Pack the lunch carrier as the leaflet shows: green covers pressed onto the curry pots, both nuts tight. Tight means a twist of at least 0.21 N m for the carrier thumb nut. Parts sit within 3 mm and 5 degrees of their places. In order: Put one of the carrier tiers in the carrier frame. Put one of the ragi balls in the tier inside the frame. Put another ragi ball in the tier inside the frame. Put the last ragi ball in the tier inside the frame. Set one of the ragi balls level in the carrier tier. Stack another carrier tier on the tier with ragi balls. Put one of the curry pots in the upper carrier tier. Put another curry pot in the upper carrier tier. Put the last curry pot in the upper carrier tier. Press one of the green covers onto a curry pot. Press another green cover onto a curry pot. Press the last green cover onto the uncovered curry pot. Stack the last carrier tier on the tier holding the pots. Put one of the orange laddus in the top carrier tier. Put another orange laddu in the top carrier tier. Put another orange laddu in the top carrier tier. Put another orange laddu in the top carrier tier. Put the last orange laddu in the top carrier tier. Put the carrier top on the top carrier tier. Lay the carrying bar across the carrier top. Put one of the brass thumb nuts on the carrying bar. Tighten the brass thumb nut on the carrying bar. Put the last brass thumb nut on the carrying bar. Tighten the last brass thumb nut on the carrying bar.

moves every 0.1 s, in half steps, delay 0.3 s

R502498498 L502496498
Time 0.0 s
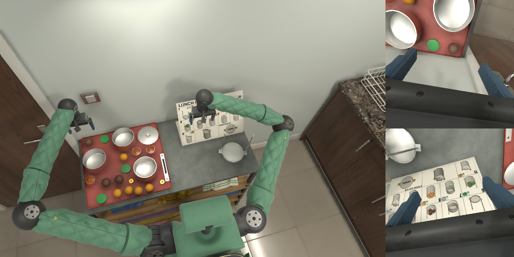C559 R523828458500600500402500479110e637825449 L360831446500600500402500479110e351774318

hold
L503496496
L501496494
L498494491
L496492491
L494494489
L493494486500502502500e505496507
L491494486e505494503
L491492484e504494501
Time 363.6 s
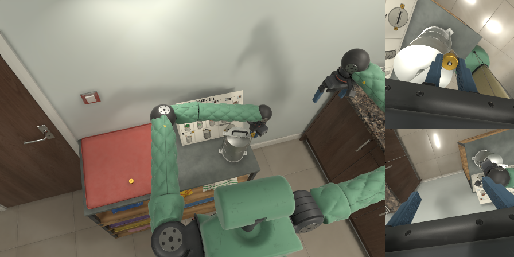C559 R648730426500600500402500479110e732732352 L596840444500600500555500416025e473763422

hold
hold
hold
L498496498500500500515
L498496498500500500507
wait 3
L499498496502472500500
L499500496502432500500
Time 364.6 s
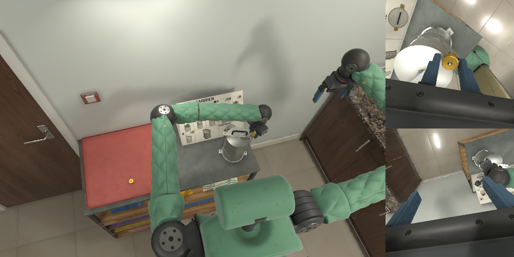C559 R648730426500600500402500479110e732732352 L596840444500600499554500416032e473763422

L499500496500404498500e510516500
L496498497500390498500
L496496497500386500500
L498498498500384500500e512516500
L498496498500386500500
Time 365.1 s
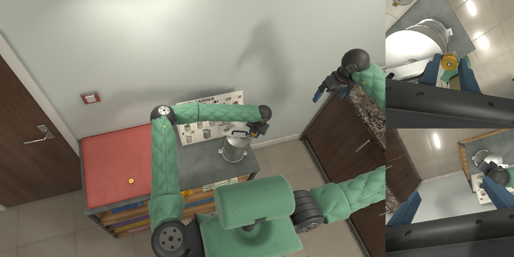C559 R648730426500600500402500479110e732732352 L597840444500600500588500452032e473765422

L498496498500386500500
L498496498500384500500e515520499
L498498498500384500500
L498496498500388500500e512512500
L497500495500386500500
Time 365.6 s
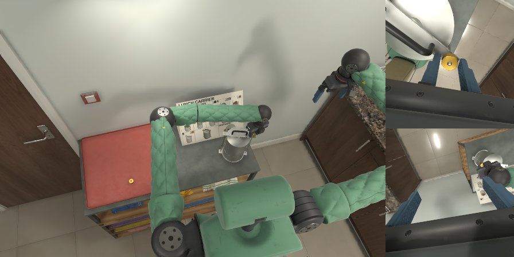C559 R648730426500600500402500479110e732732352 L596840444500600500586500550032e472768422

L498494498500386500500
L498496498500386500500
L498496498500388500500e515520499
L499498496500388500500
L499496496500384500500e513520498
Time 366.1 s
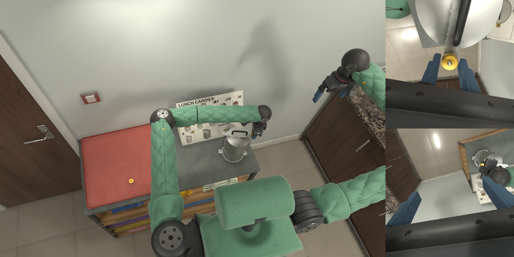C559 R648730426500600500402500479110e732732352 L596840444500600500512500599032e472771422

L496498497500386500500
L498496498500386500500e511520498
L498498498500384500500
L499496496500386500500
L499496496500386500500e511528496
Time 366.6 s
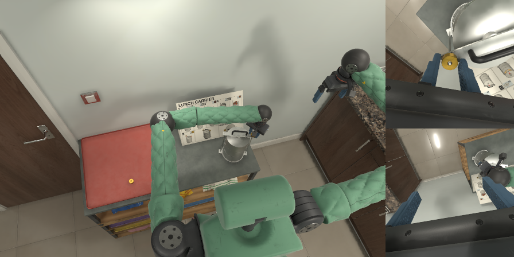C559 R648730426500600500402500479110e732732352 L596840444500600500416500555032e472775421

L498496498500386500500
L498498498500386500500e511526496
L497498495500384500500
L498496498502384500500
L498496498502408500500e513522496
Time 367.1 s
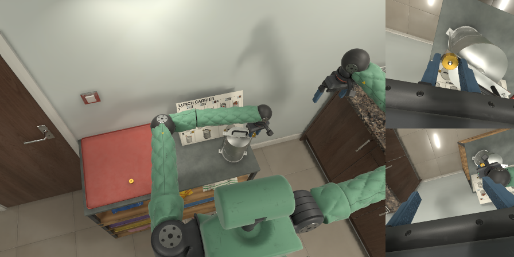C559 R648730426500600500402500479110e732732352 L596840444500600500406500467032e472781420

L499498496500448500500
hold
hold
hold
L498496498502500500493
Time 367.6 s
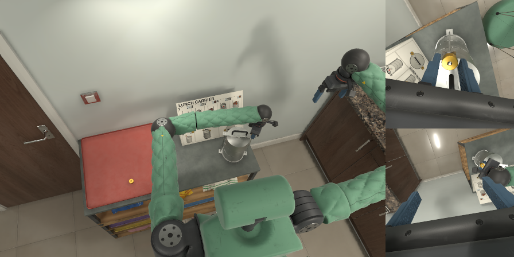C559 R648730426500600500402500479110e732732352 L596840444500600500462499407032e472786419

hold
hold
hold
L498496498500522498500
L498496498500564500500
L498496498500598500500e511476506
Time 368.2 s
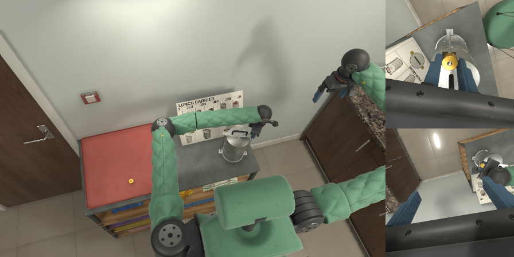C559 R648730426500600500402500479110e732732352 L596840444499600500462500407027e472786419

L498496498500614500500
L498496498500616500500
L498496498500614500500e511482504
L498498498500614500500
L498498498500616500500e513480505
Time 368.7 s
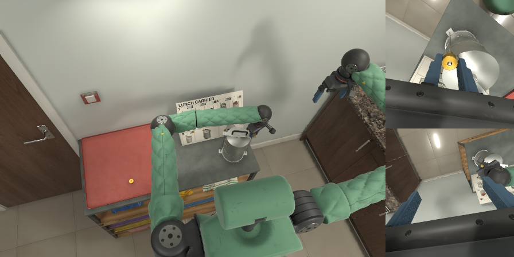C559 R648730426500600500402500479110e732732352 L596840444500600500412500453027e472782420

L498498498500614500500
L498496498500614500500e513480505
L498496498500614500500
L498496498500614500500
L498496498502614500500e512488502
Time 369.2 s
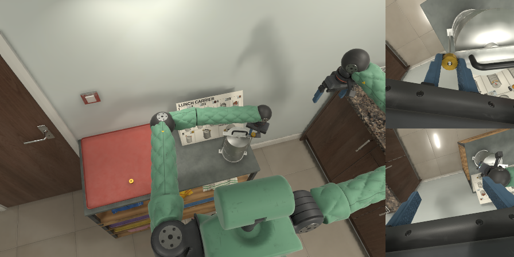C559 R648730426500600500402500479110e732732352 L596840444500600500414500551027e472776421

L498496498502616500500
L498496498500614500500e514486503
L498496498500612500500
L498496498500616500500
L498496498500614500500e514490503
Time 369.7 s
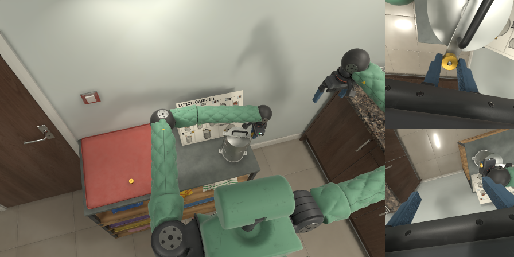C559 R648730426500600500402500479110e732732352 L596840444500600500498500600027e472772422

L498496498500616500500
L498496498500616500500
L498496498500616500500e514496501
L498496498500614498500
L498496498500614498500e512488502
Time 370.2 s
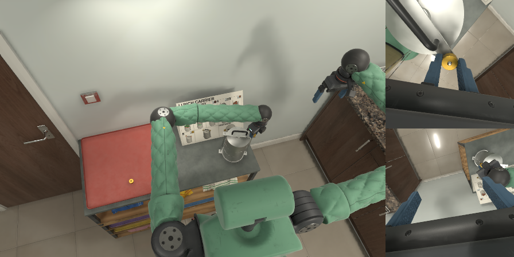C559 R648730426500600500402500479110e732732352 L596840444500600500584500554027e473768422

L498498498500614500500
L498498498502612500500
L498496498500614500500
L498496498500596500500e514500501
L498496498500552500500
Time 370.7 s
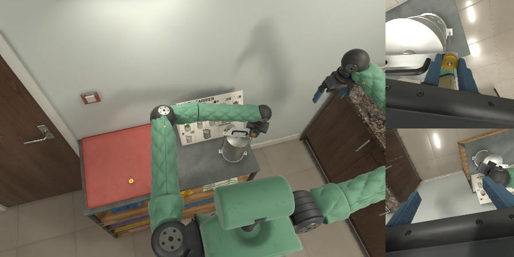C559 R648730426500600500402500479110e732732352 L596840444500600500590500457027e473765422

hold
hold
hold
L498496498500500498505
hold
